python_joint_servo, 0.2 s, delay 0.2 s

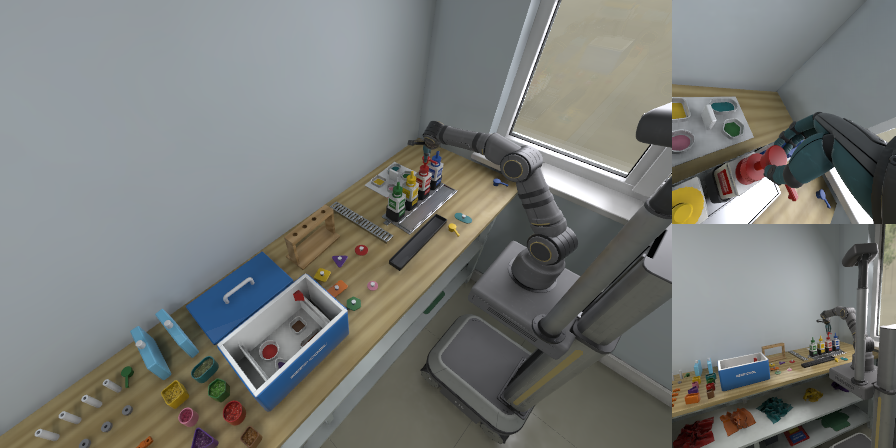R joints 12 36 8 67 -41 60 72, 611 -148 215, 2 0 -100, 46 -89 1, 25, tips 13 19 104, 20 57 105, 5 57 105. Torso joints 582. Base. Camera 30 867 1059, 52 -44 -74, -70 -71 -6
arm.servo_j([0.211, 0.629, 0.139, 1.166, -0.712, 1.044, 1.254])
arm.gripper.move(0.025)
arm.move_thumb(0.013, 0.019, 0.104)
arm.move_index(0.020, 0.057, 0.105)
arm.move_middle(0.005, 0.057, 0.105)
torso.move(0.582)
base.move(0.000, 0.000, 0.000)

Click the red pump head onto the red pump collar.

arm.servo_j([0.205, 0.644, 0.127, 1.202, -0.725, 1.003, 1.286])
arm.gripper.move(0.009)
arm.move_thumb(0.016, 0.049, 0.093)
arm.move_index(0.018, 0.041, 0.100)
arm.move_middle(0.004, 0.044, 0.100)
